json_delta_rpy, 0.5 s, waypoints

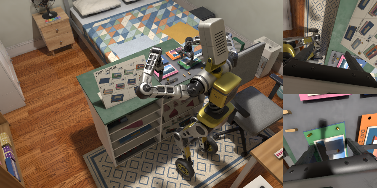R 458 -268 868, 0 1 -100, 100 -8 0, 106. L 340 229 1103, 0 0 -100, 98 -19 0, 102. Base. Camera -494 1079 2245, 51 -43 -75, -67 -74 -3

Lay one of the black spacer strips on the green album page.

{"right": {"position": {"x": 41.4, "y": -16.1, "z": 61.9}, "rotation": {"roll": 0.1, "pitch": -0.2, "yaw": -28.3}, "grip": 0.53}, "left": {"position": {"x": -0.2, "y": 0.1, "z": 0.2}}}
